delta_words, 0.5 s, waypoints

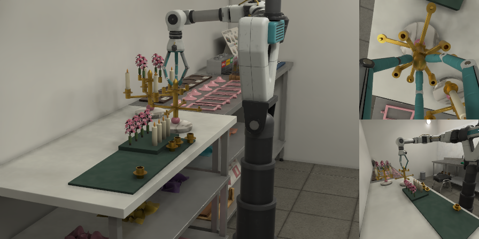R -17 505 2515, 0 100 -1, -83 0 56, 28, tips 0 -21 200, 18 10 200, -17 10 200. Base. Camera 728, 0 26 97, 100 0 0

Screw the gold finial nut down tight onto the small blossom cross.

R left 1 cw 44 close 21t500514495i483491493m516490493 B500500500
